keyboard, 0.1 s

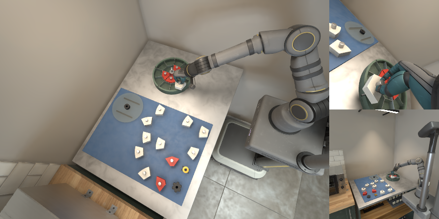R 3 745 444, 0 100 0, -88 0 48, 4, tips 13 28 105, 13 51 106, 5 37 55. Base. Camera 855, -10 93 36, 99 10 0

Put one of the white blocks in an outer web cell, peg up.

> d3 r1 w12 e4 x4
